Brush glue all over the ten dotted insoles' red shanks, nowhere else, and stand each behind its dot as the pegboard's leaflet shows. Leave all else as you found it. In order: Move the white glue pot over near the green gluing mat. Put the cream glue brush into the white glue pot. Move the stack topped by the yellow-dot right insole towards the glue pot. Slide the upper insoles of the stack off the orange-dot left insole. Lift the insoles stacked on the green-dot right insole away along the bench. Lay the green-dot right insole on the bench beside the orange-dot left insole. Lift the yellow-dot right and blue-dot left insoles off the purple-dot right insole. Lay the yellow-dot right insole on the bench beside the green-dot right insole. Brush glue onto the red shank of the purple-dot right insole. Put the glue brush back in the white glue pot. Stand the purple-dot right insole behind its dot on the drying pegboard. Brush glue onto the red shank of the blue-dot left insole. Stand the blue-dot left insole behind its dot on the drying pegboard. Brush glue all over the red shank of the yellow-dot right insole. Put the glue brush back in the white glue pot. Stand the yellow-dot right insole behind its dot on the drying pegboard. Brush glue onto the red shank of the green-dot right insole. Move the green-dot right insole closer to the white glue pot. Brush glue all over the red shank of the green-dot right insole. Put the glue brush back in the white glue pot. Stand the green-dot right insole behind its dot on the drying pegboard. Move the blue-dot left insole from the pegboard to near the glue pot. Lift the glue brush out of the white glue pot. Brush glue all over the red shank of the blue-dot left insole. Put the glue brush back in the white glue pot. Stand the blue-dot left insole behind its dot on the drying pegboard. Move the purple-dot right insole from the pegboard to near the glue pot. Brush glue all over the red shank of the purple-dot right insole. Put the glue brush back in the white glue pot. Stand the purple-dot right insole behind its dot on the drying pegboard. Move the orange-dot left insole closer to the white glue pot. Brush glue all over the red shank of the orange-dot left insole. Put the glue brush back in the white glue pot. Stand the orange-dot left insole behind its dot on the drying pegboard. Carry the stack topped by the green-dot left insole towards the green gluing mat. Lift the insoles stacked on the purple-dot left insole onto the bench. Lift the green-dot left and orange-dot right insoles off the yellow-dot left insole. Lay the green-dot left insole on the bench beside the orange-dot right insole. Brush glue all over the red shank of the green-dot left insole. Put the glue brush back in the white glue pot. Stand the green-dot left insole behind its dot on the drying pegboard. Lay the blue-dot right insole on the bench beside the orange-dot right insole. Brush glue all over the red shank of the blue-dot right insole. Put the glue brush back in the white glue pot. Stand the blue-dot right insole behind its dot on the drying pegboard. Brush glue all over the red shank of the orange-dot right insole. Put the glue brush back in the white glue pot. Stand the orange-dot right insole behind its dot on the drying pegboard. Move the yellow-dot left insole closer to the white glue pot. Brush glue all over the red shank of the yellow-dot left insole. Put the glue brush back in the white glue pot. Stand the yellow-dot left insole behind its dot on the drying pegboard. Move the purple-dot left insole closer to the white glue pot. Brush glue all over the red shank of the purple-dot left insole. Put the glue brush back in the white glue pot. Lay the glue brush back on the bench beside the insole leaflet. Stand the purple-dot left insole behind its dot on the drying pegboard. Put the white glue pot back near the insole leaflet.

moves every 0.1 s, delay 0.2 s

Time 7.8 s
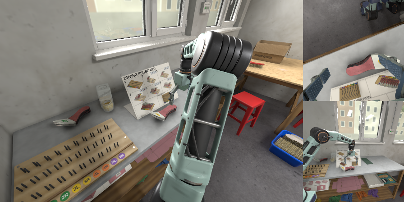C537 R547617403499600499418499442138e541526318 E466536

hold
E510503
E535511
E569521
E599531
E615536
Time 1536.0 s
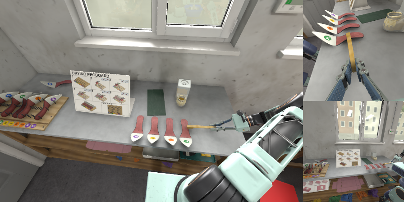C549 R606685351420559510506492599013e616578305 E506549

R486496501
R471496503
R467499503
R475502503
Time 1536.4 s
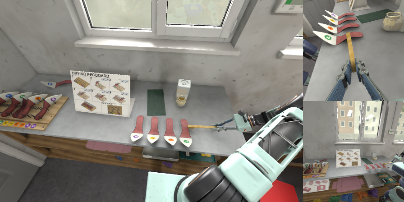C549 R605684351420559510507491599013e617579304 E506549

R491502502500500499500
R506502500
R516501498
R521500497
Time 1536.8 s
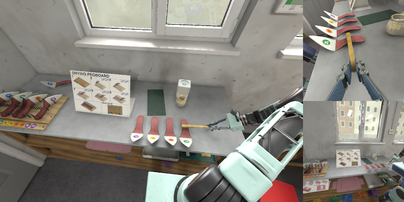C549 R597685351421560510506492599013e614573306 E506549

R521500498
R520500498
R519500498499500499500
R507499499
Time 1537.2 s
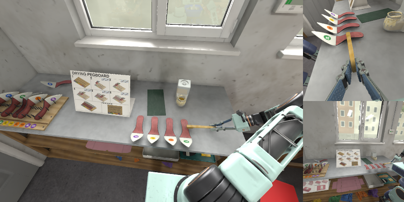C549 R606685351421560510506492599013e616577305 E506549

R486497501
R471497503
R467499503
R475502502
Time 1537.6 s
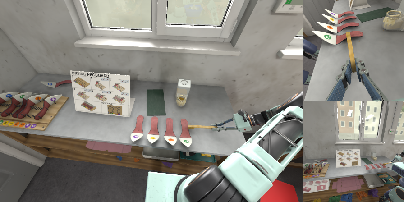C549 R605684351421561510507492599013e616577305 E506549

R491502501500500500500
R506501500
R516501499
R521500498500500499500
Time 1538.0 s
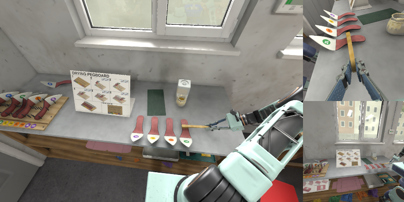C549 R597685351422561510506492600013e613572306 E506549

R522500498
R520500498
R516501498
R510501499
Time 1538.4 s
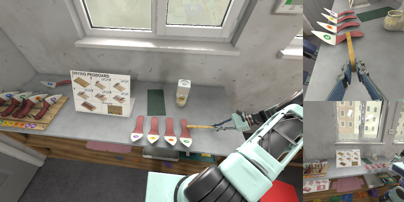C549 R606685351422562510506492600013e615576305 E506549

R504500500
R501500500
hold
hold
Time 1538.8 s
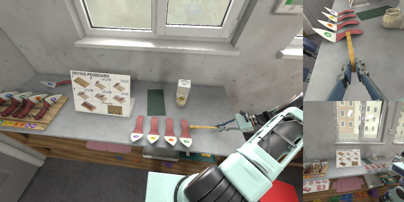C549 R610685350422562510506492600013e616579304 E506549

R486498502
R472497503
R466498503
R469500502e494484501
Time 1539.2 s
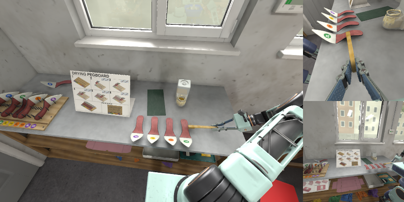C549 R605685351422562510506492599013e616577305 E506549

R484502501500500500500
R499502500
R512502499500500499500
R519500498
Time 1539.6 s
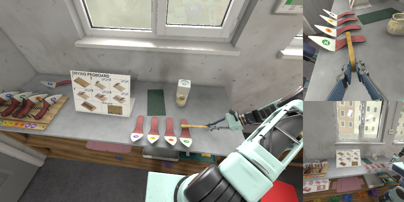C549 R596685351423562510506492599013e613570306 E506549

R522499498
R521500498
R519501498
R515500499
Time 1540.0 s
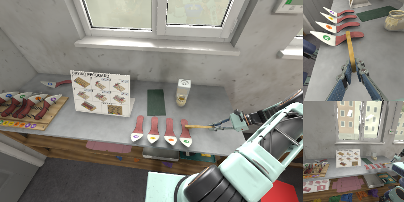C549 R604685351423563510506492599013e615573305 E506549

R497498501
R477496502
R467497503500500499500
R469500503
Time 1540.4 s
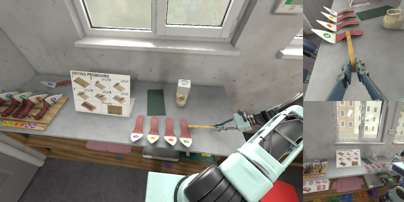C549 R605685351423563510506492599013e616576304 E506549

R483503502
R499503500500500500500
R512501499
R519500498
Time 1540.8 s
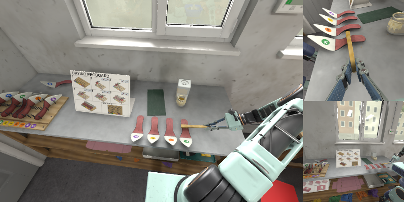C549 R596685351424564510506492599013e613569306 E506549

R521500497500500499500
R521500498
R520500499
R515500499
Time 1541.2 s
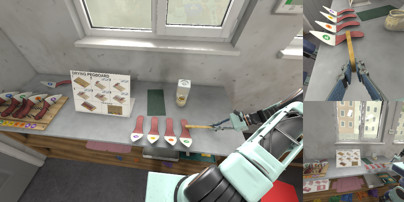C549 R602685351424564510506492599013e614572305 E506549

R497498500
R477497502
R467498503
R469500503
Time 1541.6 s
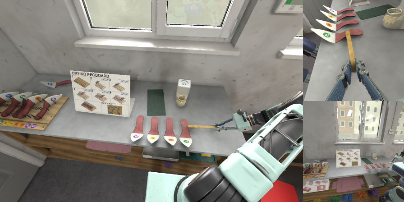C549 R605685351424564510506491599013e615574304 E506549

R483502501499500500500
R498502500
R511501499500500499500
R519501498
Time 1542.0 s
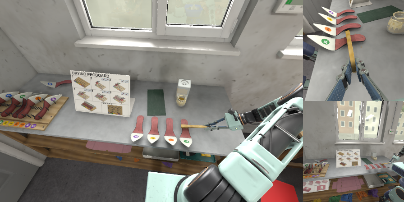C549 R596685351425565510506492600013e612568306 E506549

R523500498
R522500498
R520500498
R515500499
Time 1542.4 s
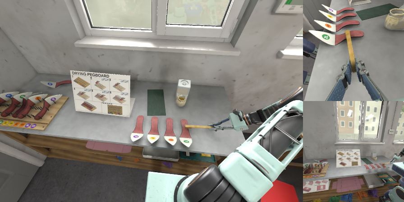C549 R604685351425566510506492599013e614571305 E506549

R496498500
R477496502
R468498504500500499500
R470501503
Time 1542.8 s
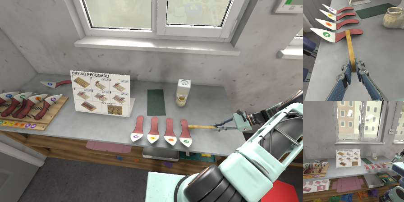C549 R605684351425566510506492599013e615573304 E506549

R482502501
R498502500500500500500
R512501499
R519500498
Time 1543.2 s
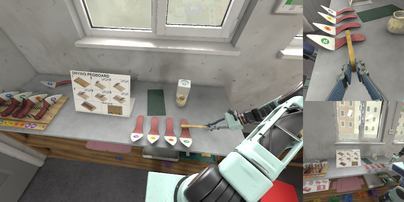C549 R595685351426566510506492599013e612567306 E506549

R521500498
R521500498500500499500
R520501498
R515500498
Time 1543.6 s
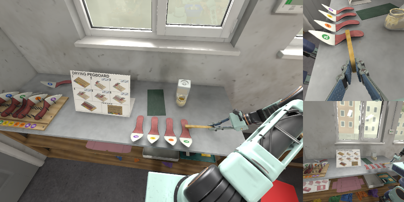C549 R603685351426566510506492599013e613570305 E506549

R497498500
R477496503
R467498504
R470501503
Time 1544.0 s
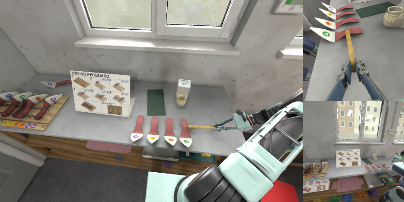C549 R607685350426567510506492599013e614572305 E506549

R483502501500500500500
R497502500
R511501499500500499500
R519500498
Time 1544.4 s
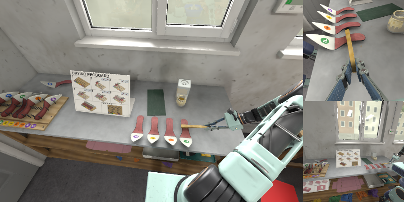C549 R596685351427568510506492599013e611566306 E506549

R522500498
R521500498
R520501498
R515500499
